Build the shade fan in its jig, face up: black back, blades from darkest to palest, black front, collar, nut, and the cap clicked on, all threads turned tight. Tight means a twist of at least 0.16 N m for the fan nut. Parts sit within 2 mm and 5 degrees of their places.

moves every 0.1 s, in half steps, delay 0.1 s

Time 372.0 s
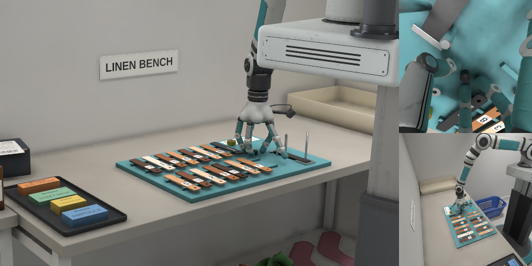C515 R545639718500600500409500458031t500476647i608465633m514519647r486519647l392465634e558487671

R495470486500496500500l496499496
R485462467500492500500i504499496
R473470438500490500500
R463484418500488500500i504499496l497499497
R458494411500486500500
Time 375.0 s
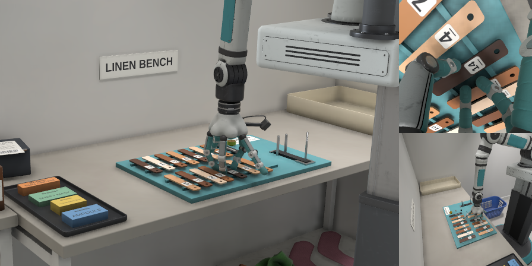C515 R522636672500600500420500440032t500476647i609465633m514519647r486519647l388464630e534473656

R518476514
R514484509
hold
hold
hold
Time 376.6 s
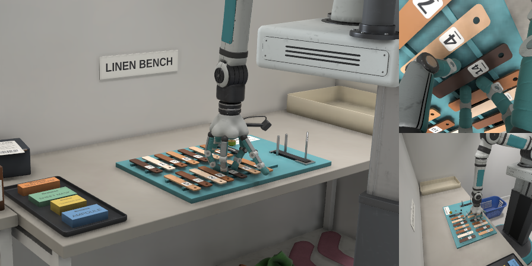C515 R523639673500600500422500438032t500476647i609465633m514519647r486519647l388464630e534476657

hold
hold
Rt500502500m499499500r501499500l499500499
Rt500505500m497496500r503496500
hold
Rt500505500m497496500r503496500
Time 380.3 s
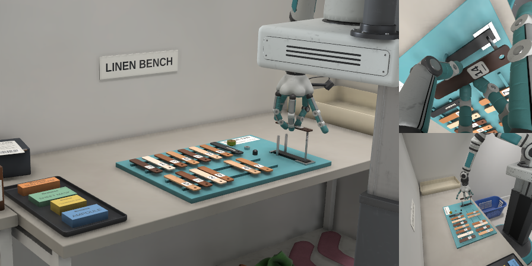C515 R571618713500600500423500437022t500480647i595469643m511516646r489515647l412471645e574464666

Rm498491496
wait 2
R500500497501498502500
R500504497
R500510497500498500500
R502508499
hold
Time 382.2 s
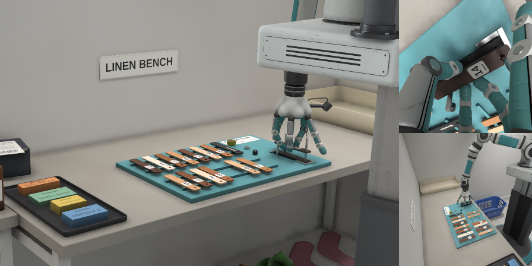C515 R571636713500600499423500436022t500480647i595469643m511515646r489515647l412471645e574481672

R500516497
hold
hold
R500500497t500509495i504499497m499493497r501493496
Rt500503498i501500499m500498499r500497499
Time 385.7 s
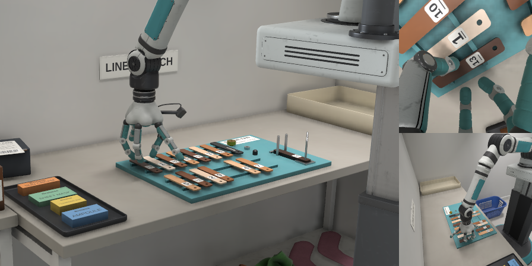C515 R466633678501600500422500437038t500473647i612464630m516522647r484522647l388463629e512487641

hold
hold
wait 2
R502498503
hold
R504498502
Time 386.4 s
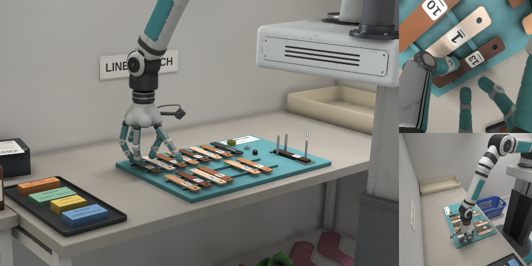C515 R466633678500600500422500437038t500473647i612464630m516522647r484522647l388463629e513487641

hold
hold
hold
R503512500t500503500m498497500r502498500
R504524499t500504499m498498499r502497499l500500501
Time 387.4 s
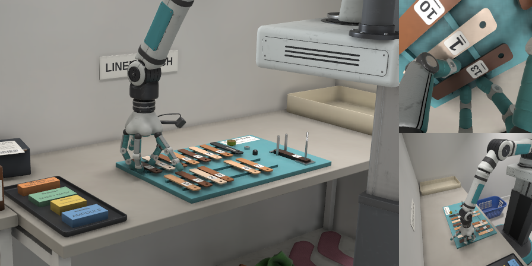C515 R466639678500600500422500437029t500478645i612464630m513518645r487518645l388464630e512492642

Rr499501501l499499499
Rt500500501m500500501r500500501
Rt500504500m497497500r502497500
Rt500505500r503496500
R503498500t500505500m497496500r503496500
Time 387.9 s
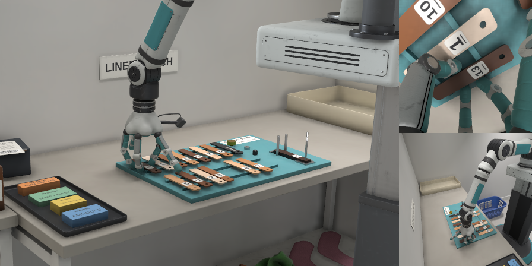C515 R466639678500600500422500437028t500479647i609465633m513518647r487518647l387463629e512492642

Rt500501500m500499500r501500500
Rt500504497i503499497m498497498r502497498l501501501
Rt500508495i501500499m496494496r504494496l504502503
Rt500511494i497501502m494492495r505491495l507503506
R503494500i495502504
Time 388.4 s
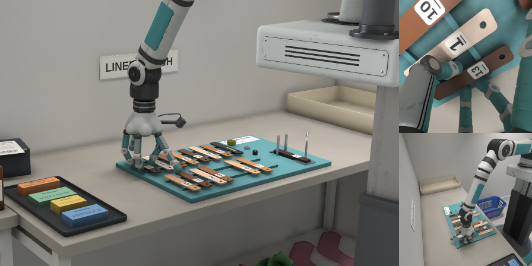C515 R466639678500600500422500437023t500481646i607466635m511517646r489516646l391465632e512492642

R508472501i495501504m496492496l506502505
R519452505i498501502r504493496l506502505
R551450517i499500500m497492496l506502504
R583460527i499500500l506502504
R601470534i499500501l507502504
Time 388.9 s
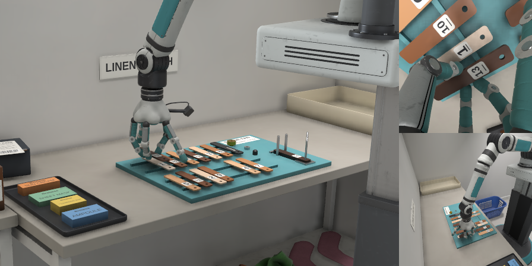C515 R477629682500600500422500437023t500481646i599468640m511516646r489516646l400468639e518481645

R604476534i495502503r503492496l507502504
R604478534l507502504
R604476534i497501502m497493496l507502504
R605476533i497501501
R604476534
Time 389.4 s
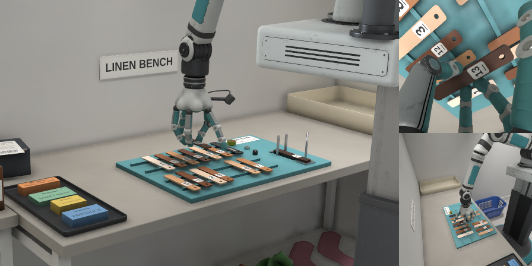C515 R505623691499600500422500437023t500481646i596469642m511516645r489516646l409470644e533470653

R604478534
R604478534i496501502m498492497r502492497
R603476532
R603476532
R603480532
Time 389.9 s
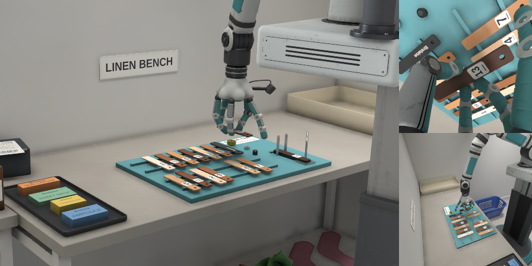C515 R533617700499600500422500437023t500481646i590471645m511516646r488516646l410471645e551463659

R604482534
R605488533
R605494533
R600498532
R592500528
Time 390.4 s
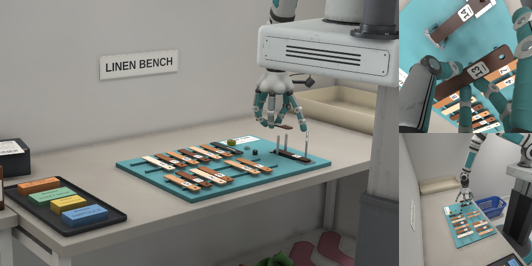C515 R561615710499600500422499437023t500481646i590471645m511516646r489516646l410471645e569462664

R566508520
R537516509
R515512503
hold
hold
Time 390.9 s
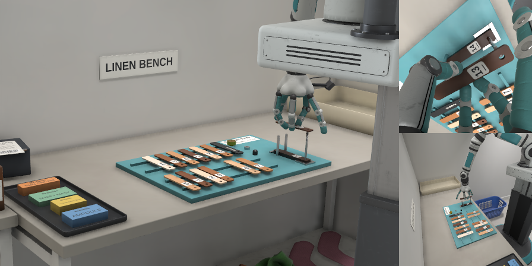C515 R571618713500600500422500437023t500481646i590471645m511516646r489516646l410471645e575465666

hold
hold
hold
R498498494
hold
hold
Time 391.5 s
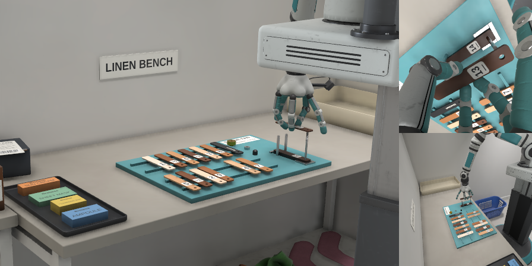C515 R571618713500600500422500437023t500481646i590471645m511516646r489516646l410471645e574464666

hold
hold
R502502499i499500500m499492497r502491496l501500500
R502508499
R500510497
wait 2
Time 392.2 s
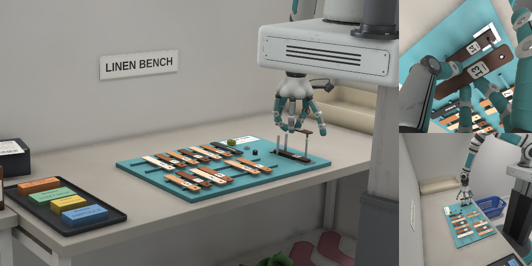C515 R571620713500600500422500437023t500481646i589471645m512516646r488516646l411471645e574466667

R500498497
hold
R502502499
R500520500
R499540498
R500558497
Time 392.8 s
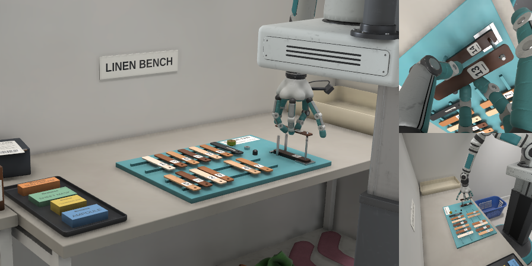C515 R571623713500600500422500437023t500481646i589471645m512516646r488516646l411471645e574470669

R500564497
R500560497
R500546497
R500524497
R500506497
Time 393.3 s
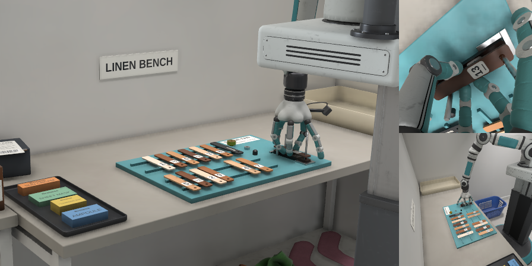C515 R571638713500600500422500437023t500480646i589471645m512516646r488515646l411471645e574482673

hold
hold
Rt500505497m499496498r501496498
R502500499t500501500m500499500r501500500
Rt500499500m500501500r500501500
R500498497m501501500r499501500
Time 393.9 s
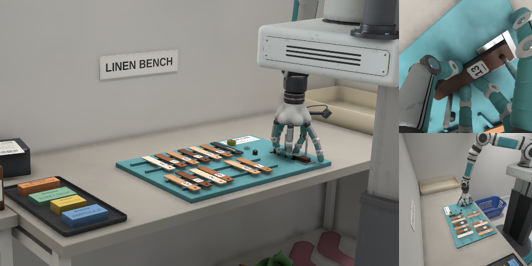C515 R571638713500600500422500437025t500479647i589471645m512516646r489516646l411471645e574482673

R500496497t500499500m501501500
R500492497m501501500r498501500
R500480497t500495500i502500499m503504500r496504500l498500499
R499464498t500494499i512496494m503504500l488496493
R499438498t500496500i513496492l487496492
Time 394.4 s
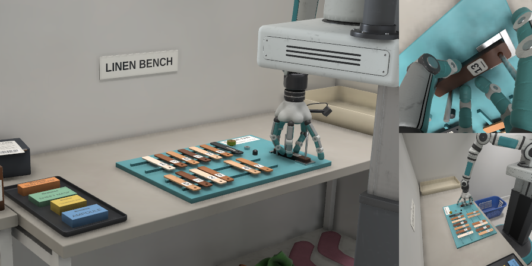C515 R571634713500600500422500437033t500475647i592470644m514519646r485519646l409470644e574478672

R491422494i513496492r499502500l487496492
R461432485i512496491m501501500l489496492
R427456473i510497492l491497494
R405480471i509497493l493498495
R398496475l494498495
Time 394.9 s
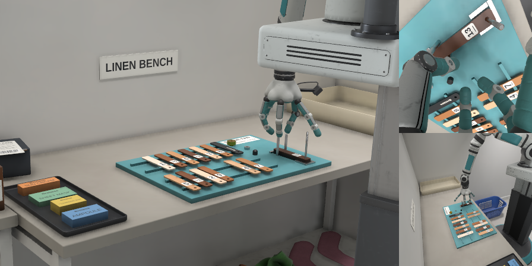C515 R557620709500600500422500437037t500473647i610464632m516521646r484521646l391464633e565466665

R397508483
R397514490l497499497
R397518493
R395518494
R395518494
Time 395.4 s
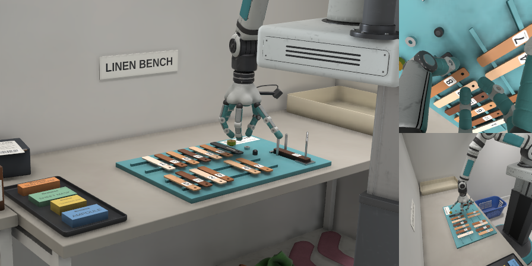C515 R528625706501600500422500437037t500473647i613463629m516521646r484521646l387463629e547472662

R396518496
R398518495
R404518493
R428522495
R458526497
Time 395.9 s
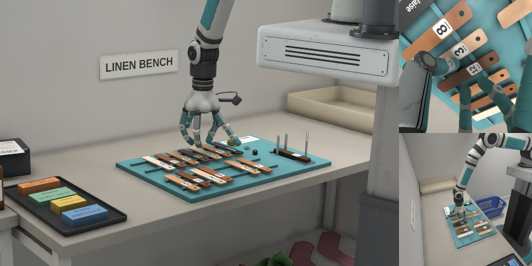C515 R502630705501600500422500437037t500473647i613463629m516521646r484521646l387463629e533482658

R482516499
hold
hold
hold
hold
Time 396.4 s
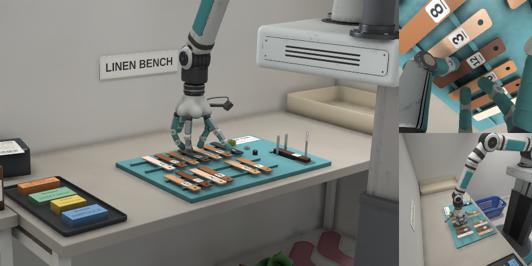C515 R499633705500600500422500437037t500473647i613463629m516521646r484521646l387463629e531485658

hold
R503500500
hold
hold
R501498502
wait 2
R503512498t500504500m498498500r502498500
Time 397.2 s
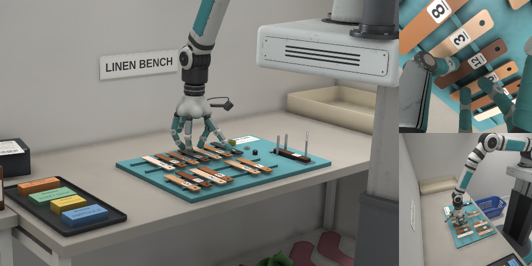C515 R499633705500600500422500437037t500473647i613463629m516521646r484521646l387463629e532485659

R503524498t500503499m499499500r501499500l500500501
R502526499t500506497i498501502m497496498r503496498l503501503
R502522499t500501500i500500499m499499500r501499500l500500501
R502512499t500501500i500500499m499499500r501499500
Rt500504499i499500501m498497499r502497499l500501500
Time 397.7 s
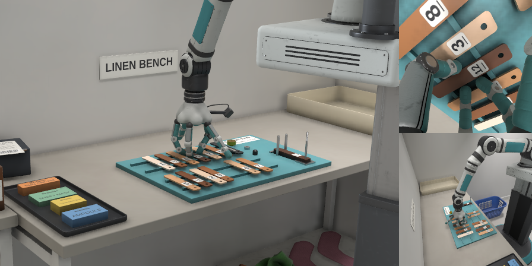C515 R500639705500600500422500437029t500478645i611464631m514519645r486519645l389464631e531490659

R502498499t500499501i502499499m500499501r500500501l498500498
Rt500502499i500500501m499498499r501498499l499500500
Rt500505498i496501503m498497498r502497498l505501504
Rt500510495i493502506m495493496r505493496
R502494499i494502505l508502507
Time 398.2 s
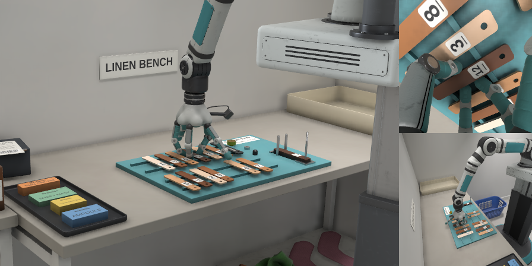C515 R500639705500600500422500437026t500480645i610464632m512517645r488517645l391465632e531491659

R507474500i494502505l505502504
R518452501t500507497i494502505l503501502
R548442506i494502505l503501502
R579446508i494502504r502494498l503501502
R597454509i496501503m498494498l504501503
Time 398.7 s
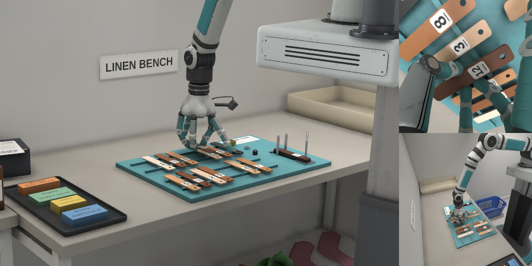C515 R507629706500600500422500437023t500481645i602467639m511516645r489517645l399467639e537479660

R601458511
R601460511t500508496i498501501r503494497l502501501
R603462510i501500500m497494497l499500499
R604464508
R606470510i498501501
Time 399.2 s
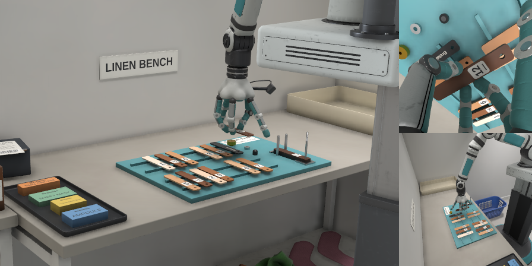C515 R532620709500600500422500437024t500481645i597468641m511516645r489516645l404469643e551468662

R607480512
R607488512
R604494508t500509496i497501502
R596500507
R569508505
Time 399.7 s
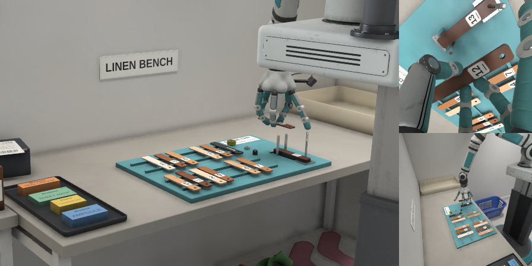C515 R563615712499600500422499437023t500481645i595469643m511516645r489516645l405469643e572462665

R541516504
R517512502
hold
hold
Ri501500499m498493497
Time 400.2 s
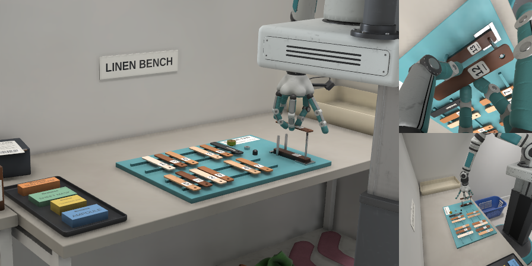C515 R571618713500600500422500437023t500481645i594470644m511516645r489516645l405469643e575465666

hold
hold
R499498496i498500501r502493497
hold
R499496496
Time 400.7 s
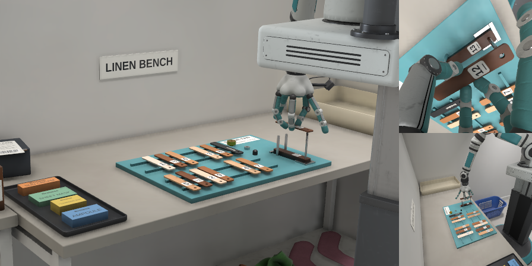C515 R571618713500600500422500437023t500481646i594470643m512516645r489516645l405469643e575464666

hold
hold
hold
R502500499
R500502500
R502506499
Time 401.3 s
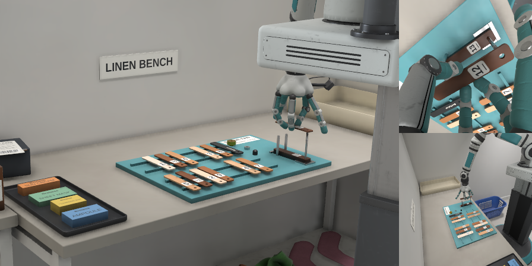C515 R571618713500600500422500437023t500481646i592470644m512516645r488516645l405469643e574464666

R500510497
hold
R500500497501502502500
hold
R500498497500500500500
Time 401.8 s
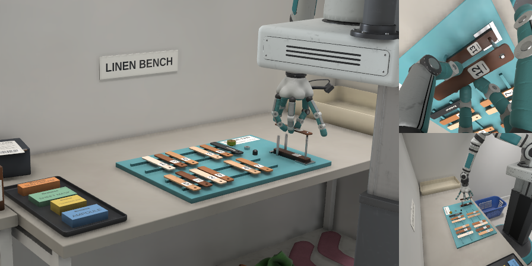C515 R571620713499600500422500438023t500481646i592470644m512516645r488516645l405469643e575466667

hold
hold
R502518499
R502540499
R500556497
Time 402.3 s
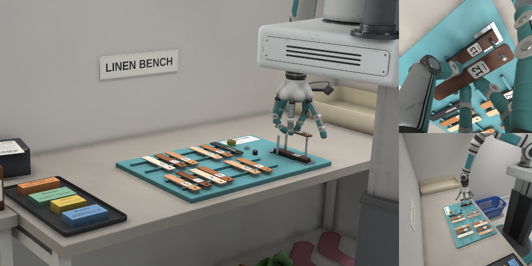C515 R571624713500600500422500437023t500481646i592470644m512516645r488516645l405469643e574470668

R500562497
R500558497
R500544497t500510495i499501500m499494498r501494498
R500524497
hold
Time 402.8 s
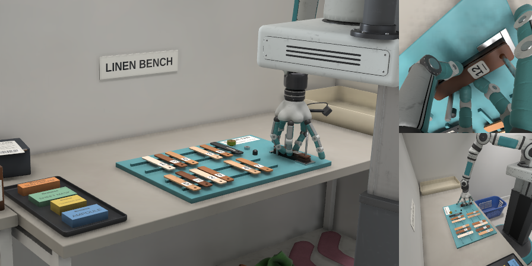C515 R571638713500600500422500437024t500481646i591470644m512516646r488516645l405469643e574481672

Rt500509495i498501501m499493497
hold
Rt500507497m499495498r502495498l496499498
Rt500502499i501500500m500498499r501498499l499500499
R500500497t500499500m500501500r500501500l501500500
Rr499501500l501500501
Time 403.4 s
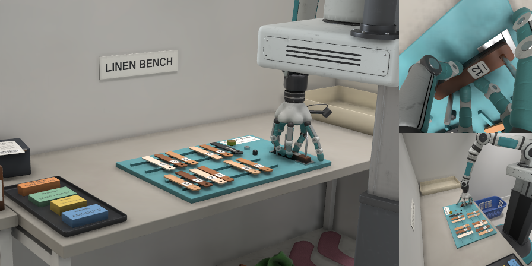C515 R571638713500600500422500437024t500480646i590471645m512516646r488516646l404469642e574481672

R502498499t500499500m501501500r499501500l503501502
R500496497m501501500r499501500
R499492498t500496500i504498497m503503500r497503500l498499499
R499480498t500495500m503503500l496499498
R500464497i505498497r498502500l494498496
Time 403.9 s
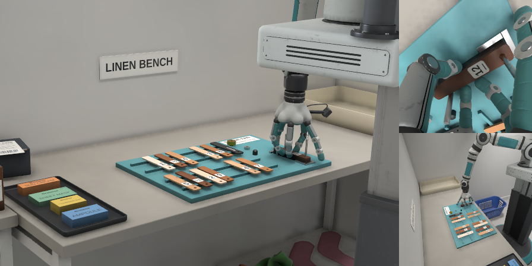C515 R571637713500600500422500437029t500478646i591471645m513518646r487518646l406470644e574481672

R499440496i511496493m501502501r499502501l492497494
R491426492i514496491m501501501l489496491
R467436473t500499501i513496491r499501501l490497493
R441458449i510497492m500501500
R427480437l490497491
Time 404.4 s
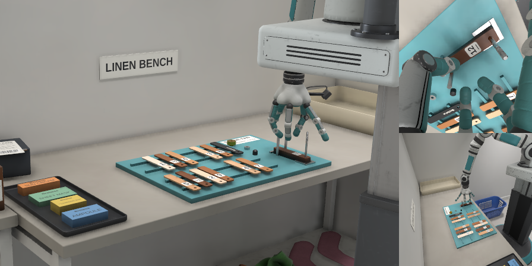C515 R567623710500600500422500437037t500474646i606466635m516521646r485521646l397467638e572468667

R422496434i503499497r500501500
R422506434i503499497
R422510434
R422512434
R424512433i504499497
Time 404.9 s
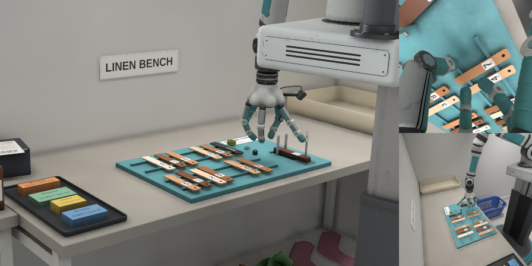C515 R546622693500600500422500437038t500473647i610464632m515522646r485522647l388464630e557463662

R425512434
R423512435i502499498
R422512434
R422512434
R425512434
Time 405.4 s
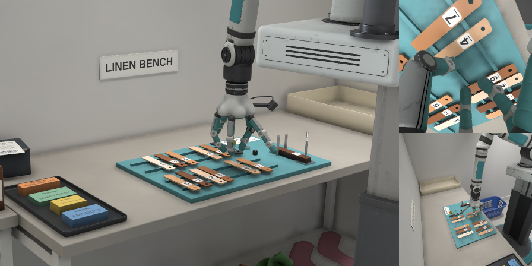C515 R522626674500600500422500437038t500473647i613463629m515522646r484522647l388464629e535465652

R425512434
R424512437
R428512442
R448518454
R469524473
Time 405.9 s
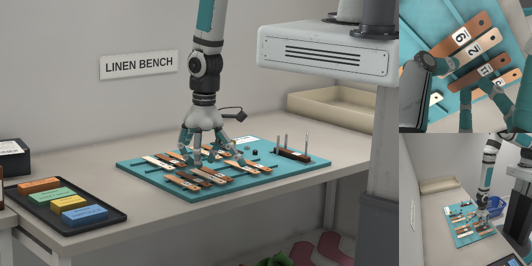C515 R502630657500600500422500437038t500473647i613463629m515522646r484522647l388464629e519469640

R489516488
hold
hold
hold
hold
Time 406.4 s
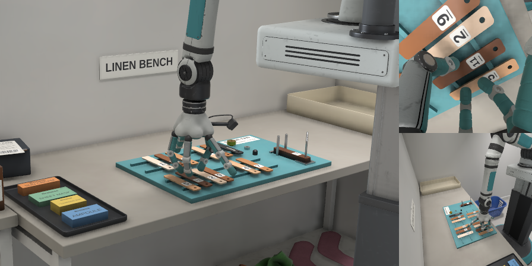C515 R499633654500600500422500437038t500473647i613463629m515522646r484522647l388464629e518471640

hold
R502498503
hold
hold
hold
R503512500t500504500m499497500r502497500
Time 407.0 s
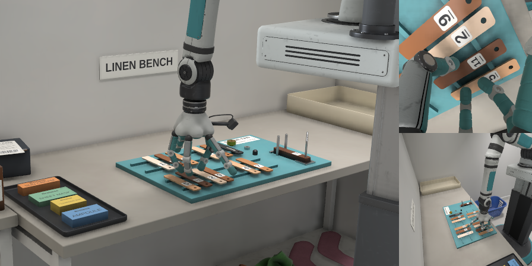C515 R499633655500600500422500437038t500473647i613463629m515522646r484522647l388464629e518471640

R503526500t500503499m500499500r501498500
R503528500t500506497i498501502m498496498r503496498l502501502
R503522500t500501500i500501500m499499500r501498500l499500500
R504512499t500502500m499499500r501498500l500500501
Rt500504499i499500501m498497499r502496499l503501503
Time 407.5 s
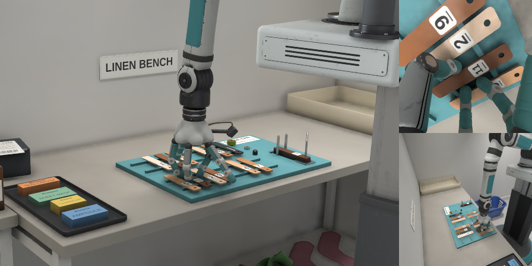C515 R499638655500600500422500437030t500478645i612464630m514519645r487519646l388464630e516476641

Rt500510496i494501505m495493497r505493496l506502505
Rt500498501i500499499m500500501r500501501l499499499
Rl496498496
Rr498502501
Rt500504499i501500499m498498499r501497499l498499498
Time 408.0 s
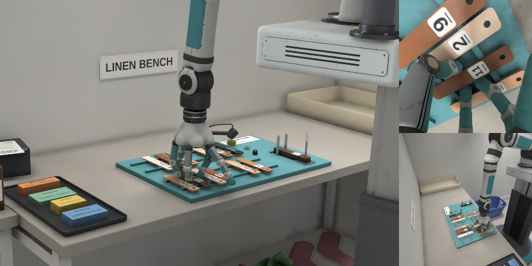C515 R500639655500600500422500437029t500478646i611464630m513518646r487518647l389464631e516477641

Rt500509496i498501502m496494496r504494496l503501502
Rt500501500i501500500m499498500r501498500l499500499
Rt500499500
Rt500504498i499500501m499497499r501497499l499500500
Rt500509496i495502505m496494497r504494497l506502505
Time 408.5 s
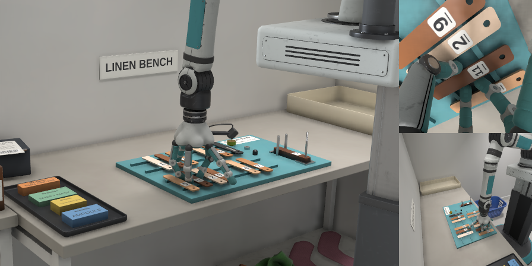C515 R500639655500600500422500437026t500479646i613463629m512517646r488517646l388464630e516477641

Rt500511495i494502505m495493496r505493496l506502505
Ri494502505r504493496l508503507
R505482504i494502505l504501503
R510460507i494502505m497493496r503492496l503501502
R528450524i494502505
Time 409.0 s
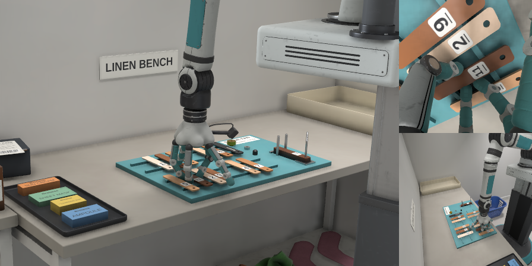C515 R500636655500600500422500437023t500481645i605466636m511517646r489516646l398467638e518473641

R554454542i495502504l503501502
R572462558i497501502l504501503
R578468563
R581472564
R581472564m498493497l499500499
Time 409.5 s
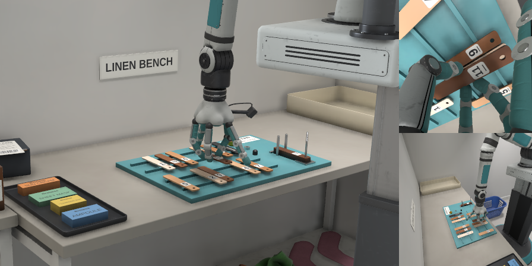C515 R516626669499600500422499437023t500481646i598468642m511516645r489516646l402468641e534464650

R581474564
R581472564
R580472562
R580472562
R578476563
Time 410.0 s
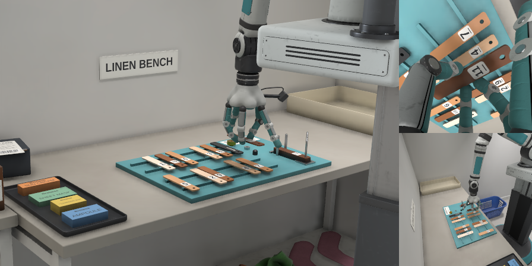C515 R538619686499600500422499437023t500481646i597469642m511516645r489516646l405469643e553459658

R580480565m498493497r502492496
R581486564
R582492565
R578496563
R575498559
